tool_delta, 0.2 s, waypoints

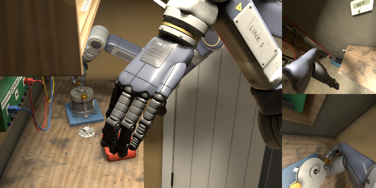R -247 701 1374, 0 100 0, -74 0 68, 20, tips 15 28 125, 24 62 125, 6 63 126, -10 40 66, -22 39 60. L -7 326 496, -7 100 6, 66 1 75, 96, tips 15 12 123, 21 -106 124, 4 -106 125, -13 -107 122, -28 -104 102. Base. Camera 1678, 0 48 88, 100 0 0

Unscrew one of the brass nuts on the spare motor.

R500500501501500475499t500499500i500496500m500500500r500500499l500501500 L500500500500500500500
